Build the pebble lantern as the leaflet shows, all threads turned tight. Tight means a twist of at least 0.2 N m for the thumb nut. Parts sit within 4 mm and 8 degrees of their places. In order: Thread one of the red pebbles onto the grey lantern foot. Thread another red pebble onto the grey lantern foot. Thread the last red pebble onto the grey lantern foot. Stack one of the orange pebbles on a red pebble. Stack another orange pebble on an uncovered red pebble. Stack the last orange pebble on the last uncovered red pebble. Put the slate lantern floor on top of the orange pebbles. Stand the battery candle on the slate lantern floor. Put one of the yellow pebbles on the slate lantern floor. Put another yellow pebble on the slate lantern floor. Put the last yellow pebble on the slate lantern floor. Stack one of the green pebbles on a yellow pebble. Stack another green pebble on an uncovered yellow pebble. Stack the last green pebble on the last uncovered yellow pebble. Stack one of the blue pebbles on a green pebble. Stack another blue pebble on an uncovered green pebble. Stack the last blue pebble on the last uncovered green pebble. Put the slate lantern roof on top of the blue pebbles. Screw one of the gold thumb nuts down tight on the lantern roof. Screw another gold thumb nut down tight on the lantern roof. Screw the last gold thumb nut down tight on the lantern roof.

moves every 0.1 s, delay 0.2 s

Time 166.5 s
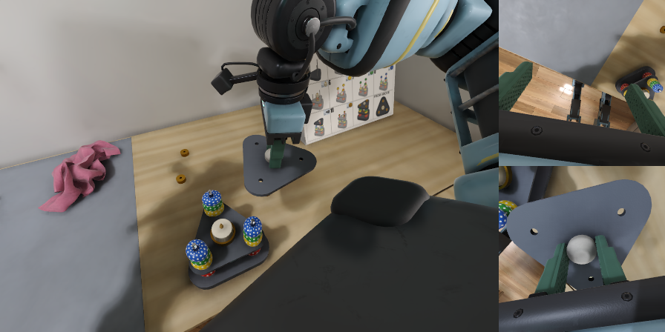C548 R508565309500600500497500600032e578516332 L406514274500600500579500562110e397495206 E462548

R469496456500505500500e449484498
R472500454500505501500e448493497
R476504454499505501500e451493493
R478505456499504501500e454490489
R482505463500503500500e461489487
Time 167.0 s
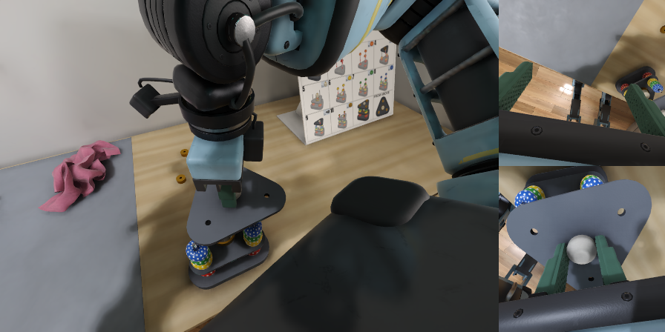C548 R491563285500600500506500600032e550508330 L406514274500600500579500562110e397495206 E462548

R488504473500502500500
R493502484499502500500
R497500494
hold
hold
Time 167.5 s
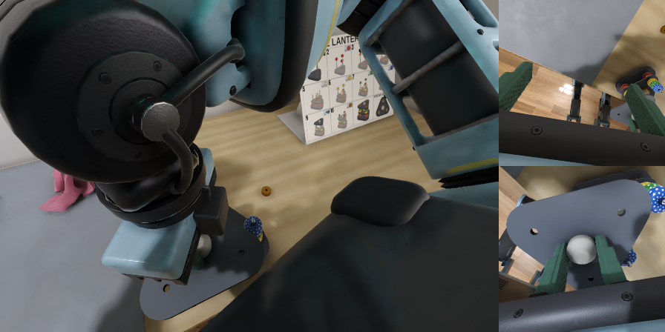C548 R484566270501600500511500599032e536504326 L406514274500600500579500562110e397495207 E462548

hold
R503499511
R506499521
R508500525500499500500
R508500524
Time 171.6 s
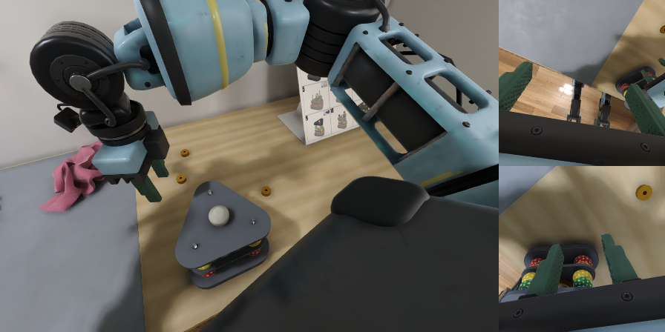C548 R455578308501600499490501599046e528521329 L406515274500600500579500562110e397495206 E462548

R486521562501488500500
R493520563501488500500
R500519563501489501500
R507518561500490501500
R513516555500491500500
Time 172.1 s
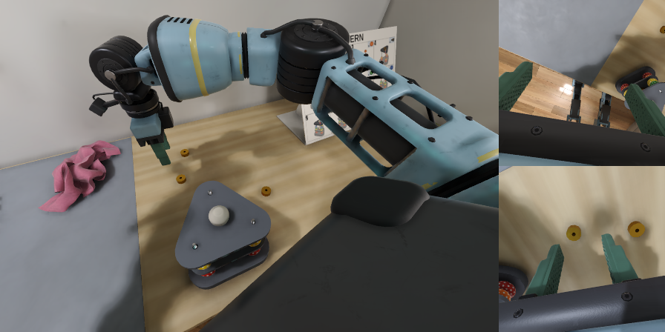C548 R448589341500600499468501595046e524532329 L406515274500600500579500561110e397495206 E462548

R514511544501493500500
R512507531501495500500
R508504518
hold
hold
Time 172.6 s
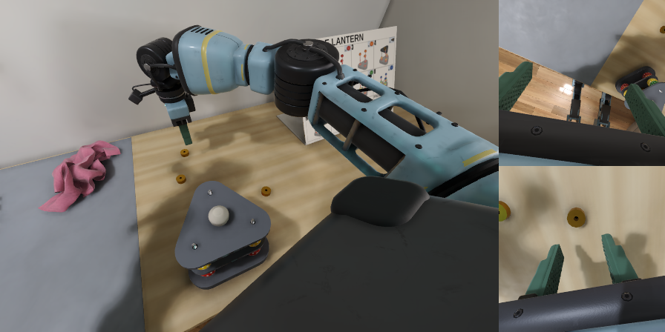C548 R454594362500600499457501590046e523537330 L406514274500600500579500562110e397495206 E462548

R500500500
hold
R498504498500499500493
R494511494500498500500
R490519491500497500500
R488524490500497500500
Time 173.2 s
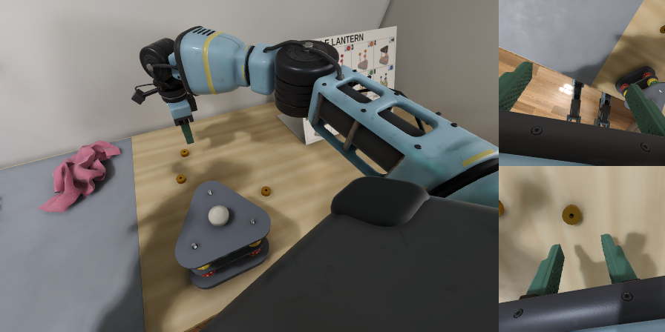C548 R454596362500600500456501590039e523538330 L406514274500600500579500562110e397495206 E462548

R491524491500498500500
R496518496
R500511499
hold
R500501500
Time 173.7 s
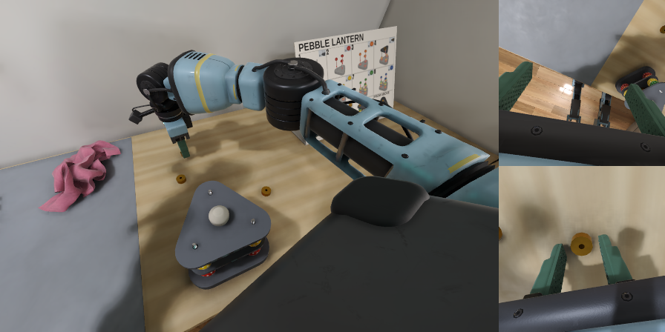C548 R450607358501600500453501588039e519543328 L406515274500600500579500562110e397495206 E462548

hold
hold
R500500500500500500461
hold
hold
hold
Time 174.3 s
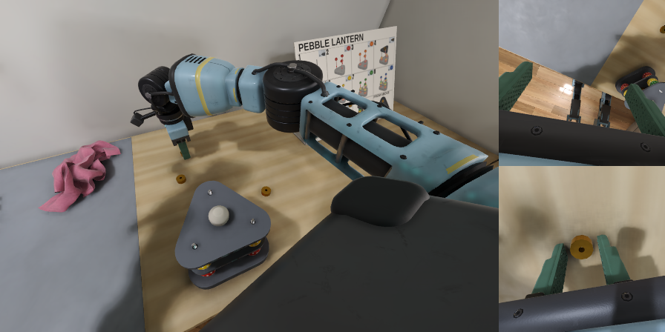C548 R450607358500600500453500588025e519544328 L406515274500600500579500561110e397495206 E462548

hold
hold
R501494499500498500500
R502484497500495500500
R505477489500486500500
R510474477499472500500e521481510
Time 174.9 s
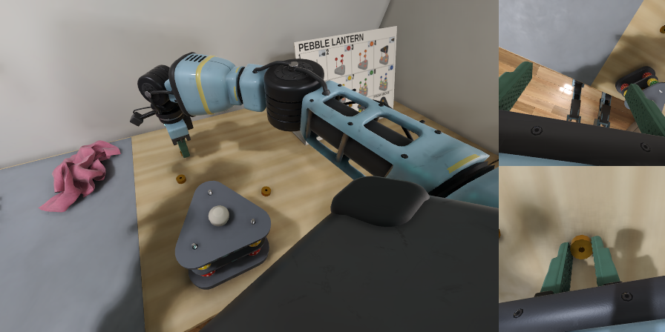C548 R450604357500600500450500587024e521542329 L406515274500600500579500562110e397495206 E462548

R515473469499462500500e526479511
R517472466499458500500
R516470465499457500500
R517469464499456499500
R516467464499456499500
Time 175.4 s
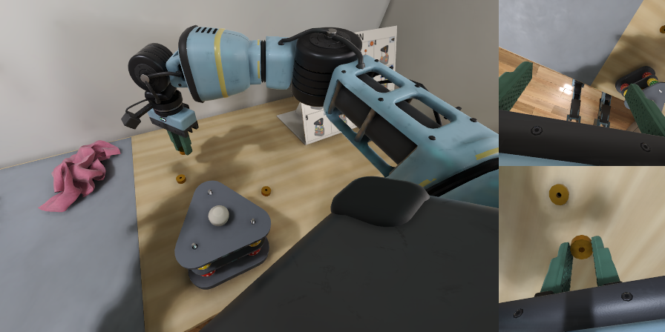C548 R457589341500600500406500534024e534531334 L406514274500600500579500561110e397495206 E462548

R517465463499455499500
R517466464499456499500e513483500
R516468464499456500500e511483499
R516473464499456500500
R517480464499456499500
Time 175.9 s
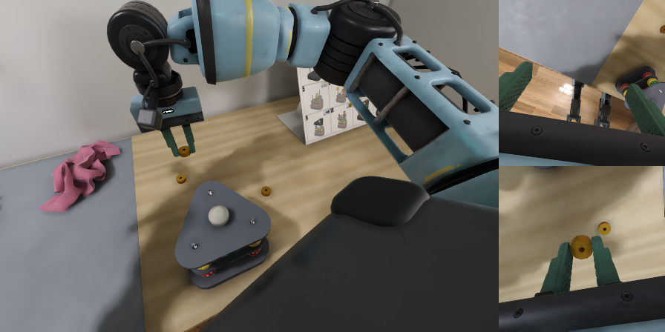C548 R467571321500600500412500453024e542523334 L406514274500600500579500561110e397495206 E462548

R516487465499456499500
R516496465499457500500e502499500
R515503468499462500500
R511506475500471500500
R506506485500482500500
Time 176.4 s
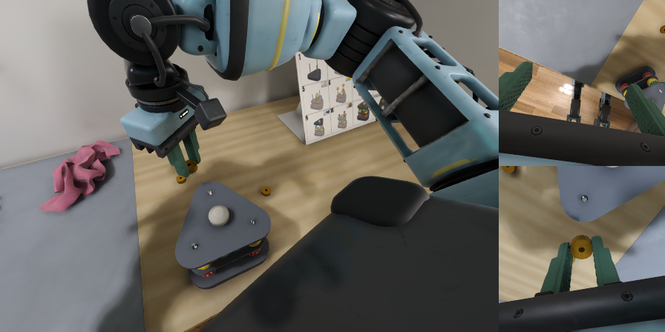C548 R476566302500600500473500404024e545522335 L406514274500600500579500561110e397495206 E462548

R503503494500492499500
hold
hold
R506501500
R512502500
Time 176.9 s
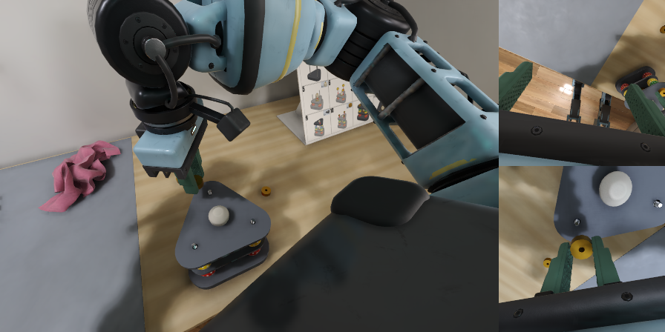C548 R478567298501600500490500401024e544523335 L406515274500600500579500562110e397495206 E462548

R512505500
R509507500499500500500
R504506500
R501504500
hold
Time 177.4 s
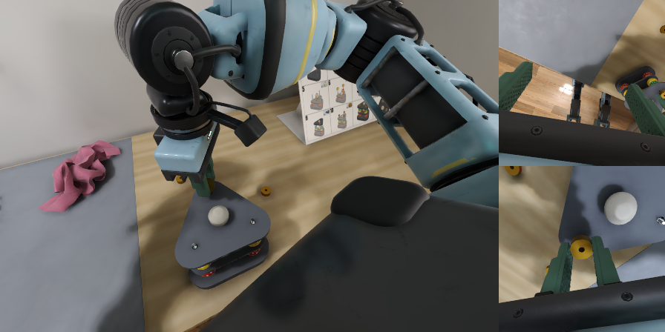C548 R482570298501600499490499401024e548525336 L406515274500600500579500562110e397495206 E462548

hold
R500500500
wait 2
R500502500
R500504499
R501504500
R500504500
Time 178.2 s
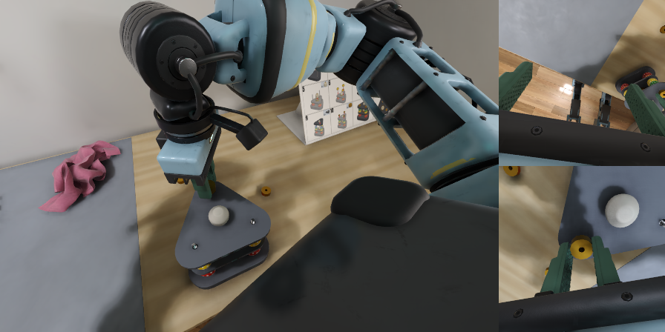C548 R483572298501600499489499401024e548526336 L406515274500600500579500562110e397495206 E462548

R500504500
R500504500
hold
hold
hold
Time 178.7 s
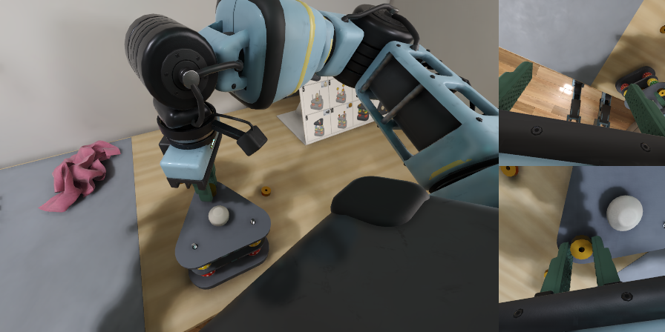C548 R483573298500600499489500401024e549527336 L406515274500600500579500562110e397495206 E462548

hold
R500500500500525500500e502493499
R500500500501549500500
R500500500501557500500
R500500499501558500500e502489498
R500500499501558500500
R500500499501558500500
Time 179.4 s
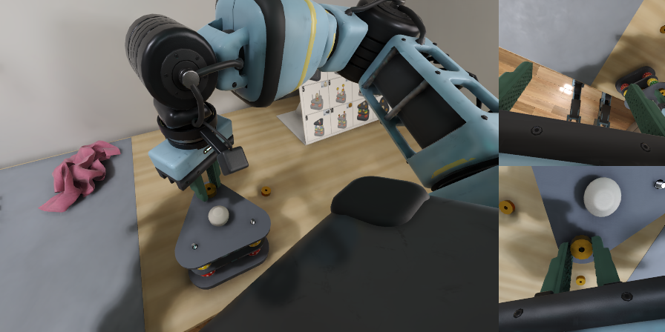C548 R483573298500600499436500423024e549524336 L406515274500600500579500562110e397495206 E462548

R500500499500559500500e502488497
R500500499500559500500
R500500499501558500500
R499500499501558500500e501489497
R499500499500558500500
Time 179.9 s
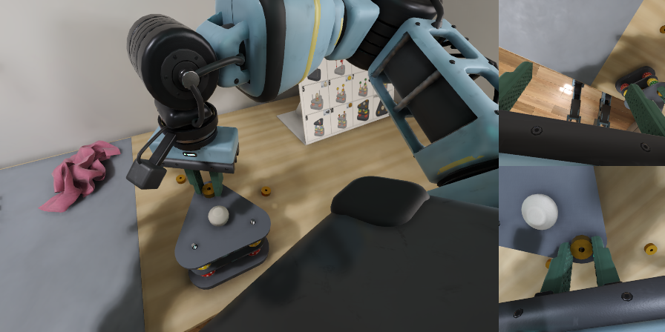C548 R483573298500600500403500524024e550518334 L406514274500600500579500561110e397495206 E462548

R499500499500558501500e502488496
R499500500501558501500
R499500500501558500500e500487495
R499500500501558500500
R499500500501559500500e501486494
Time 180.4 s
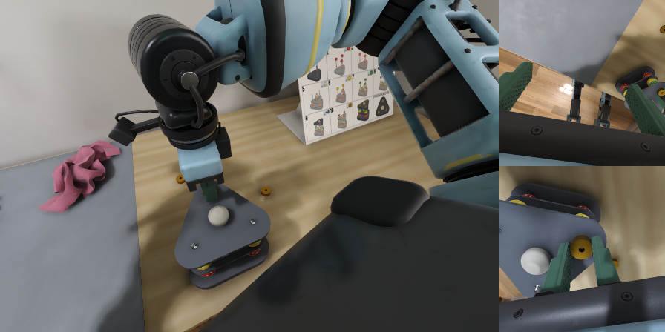C548 R483573298501600499489501599024e551511332 L406514274500600500579500561110e397495206 E462548

R499500501501558500500
R499500501501559500500e500485493
R499500501502558500500
R499500501502558500500
R499500501501558500500e499484491
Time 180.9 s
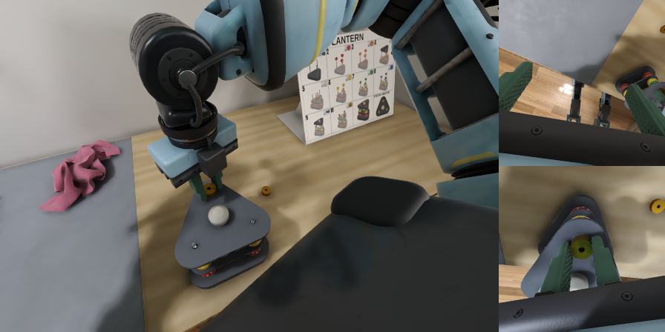C548 R483573298500600499585501553024e551504329 L406514274500600500579500561110e397495207 E462548

R500499501501559500500
R500499502501558500500
R500499502501554500500e499483489
R500499502501533500500
R500499501501512500500
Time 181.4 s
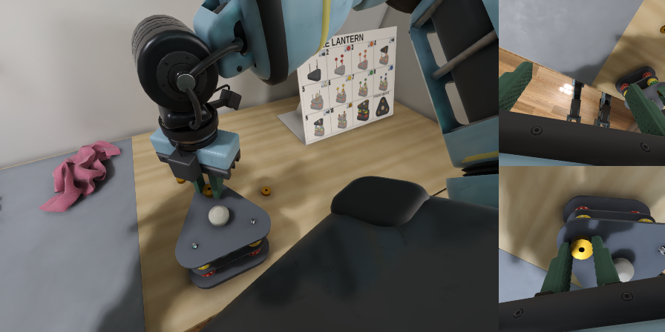C548 R483574298500600499586500449024e551495324 L406515274500600500579500562110e397495207 E462548

hold
hold
R500500501500475499510e501527517
R500500501500451499500e501547528
R501500502500445500500
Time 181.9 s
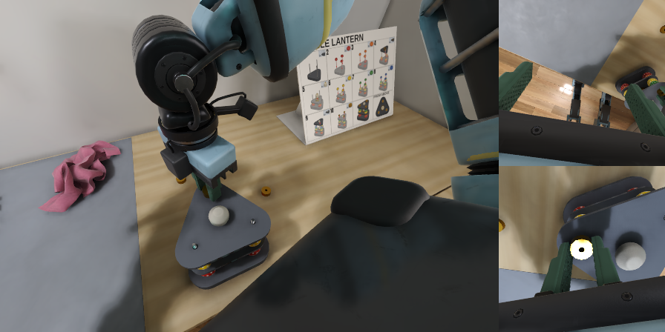C548 R483574298500600500578500437027e551499326 L406515274500600500579500562110e397495207 E462548

R500500500500444500500
R500500499500443500500
R500500500500443500500
R500500500500444500500
R500500499499444500500e499509503
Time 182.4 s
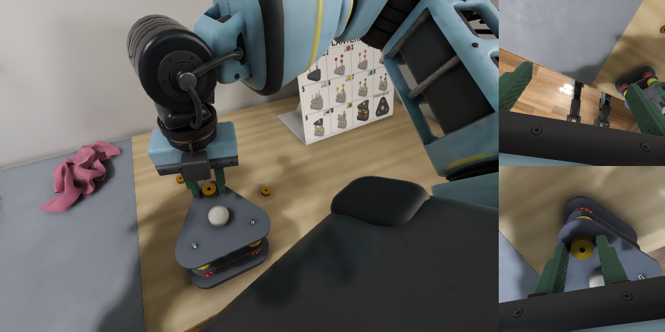C548 R483573298500600500592500538034e551512333 L406515274500600500579500562110e397495207 E462548

R500500500499442500500
R500500500500443500500
R500500500500444500500
R500500500500444500500e498509502
R500500500500445500500
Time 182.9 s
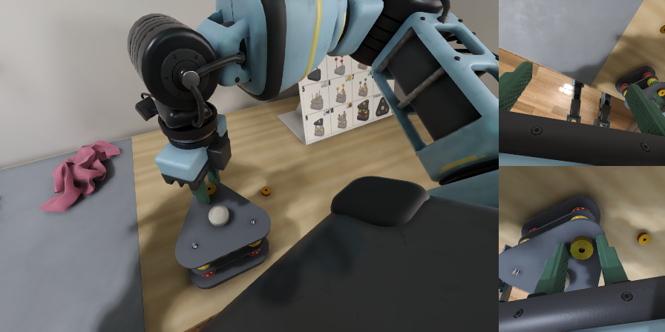C548 R483573298500600500510500600034e550519335 L406515274500600500579500562110e397495206 E462548

R500500500500447500500e498503500
R500500500500447499500e498501500
R500500500499445499500
R500500499499443500500e500507502
R500500500500444500500
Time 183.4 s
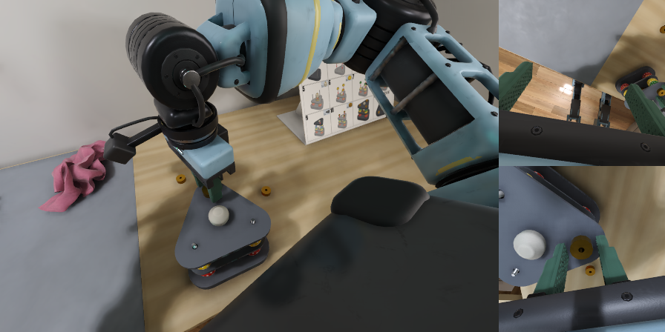C548 R483573298500600500419500558034e549522335 L406514274500600500579500561110e397495206 E462548

R500500500500443500500
R500500500499443500500
R500500500500443500500e498508501
R500500500500443500500
R500500500500443499500e497507501
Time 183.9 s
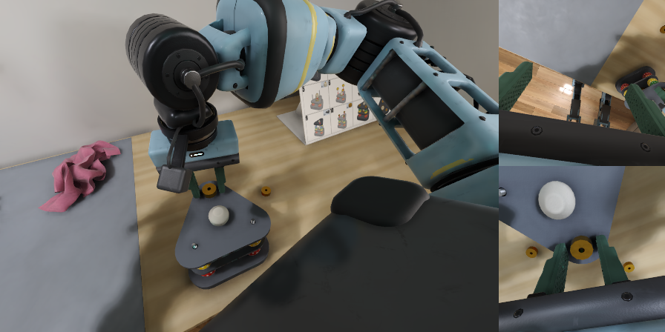C548 R483573298500600500406500466034e549526336 L406515274500600500579500561110e397495206 E462548

R499500500500443500500
R500500500500443500500
R500500500500445500500e499507501
R500500500500463500500
R500500500500486499500
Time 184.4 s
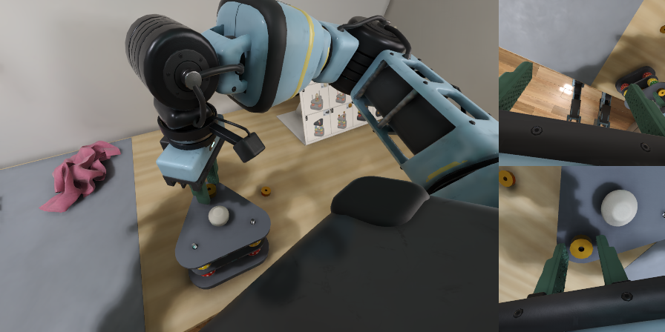C548 R483573298500600500498500400034e548532337 L406515274500600500579500562110e397495206 E462548

R500500499500497499500
hold
R500500500
hold
R500500500500509500466
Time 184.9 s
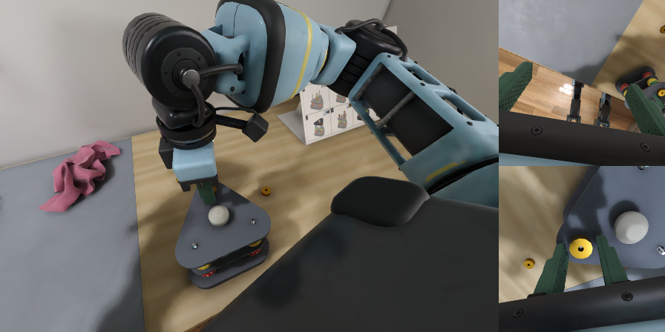C548 R483573298501600500521500402034e547532337 L406514274500600500579500562110e397495206 E462548

R500500500500531500500
R500500500500550501500e503492498
R501500499500556500500
R501500499500557500500
R500500499500557500500e503490499
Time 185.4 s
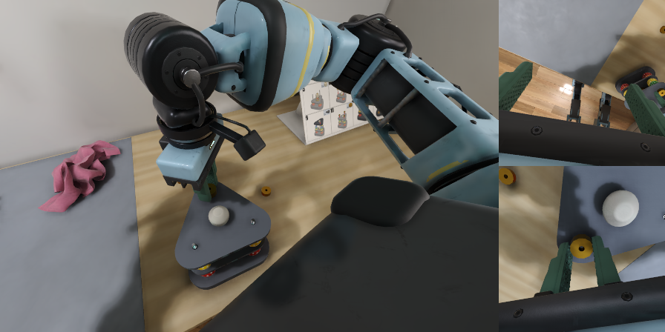C548 R483573298500600500459500409025e548529337 L406514274500600500579500561110e397495206 E462548

R500500499500557500500
R500500499500557500500
R500500499500557500500e502490498
R500500499501556500500
R500500499501557500500
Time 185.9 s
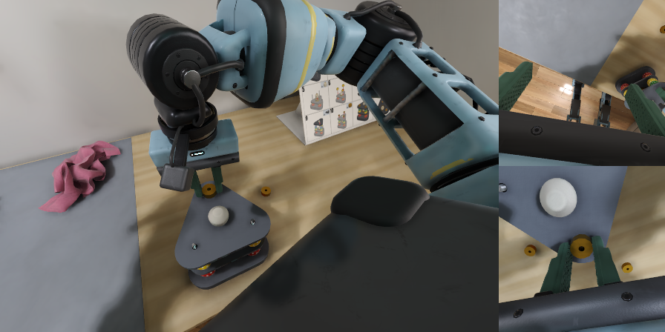C548 R483573298500600499400500494025e549524336 L406515274500600500579500562110e397495206 E462548

R499500499500557500500e502489498
R499500499500556500500
R499500499500557500500
R499500499500557501500e501491497
R499500499501557501500
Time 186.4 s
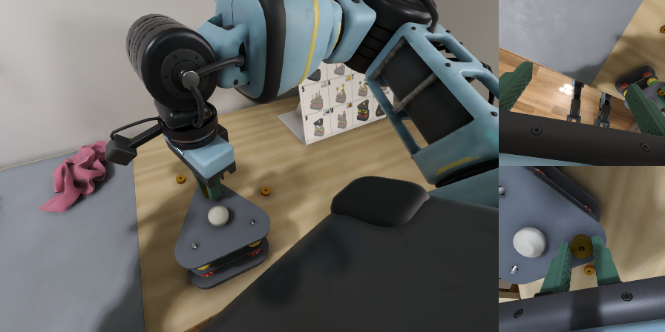C548 R483573298501600500448501586025e550519335 L406515274500600500579500561110e397495206 E462548

R498500500501558501500e501487496
R498500500501557500500
R498500500501556500500
R499500501501557501500e501488495
R499500501501557501500
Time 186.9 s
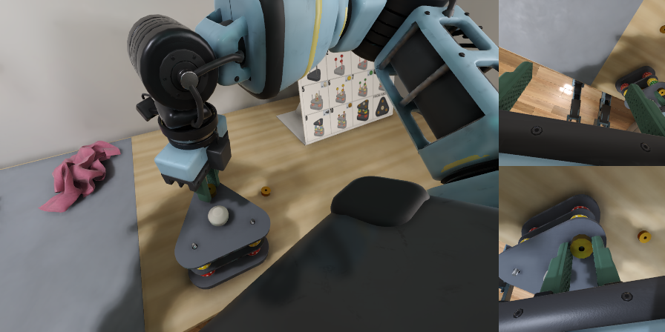C548 R483573298501600499551501586025e551514333 L406515274500600500579500561110e397495206 E462548

R499500501501556500500
R499500501501556500500e500486494
R499500501501558500500
R499500501501557500500
R500500502501557500500e500484492
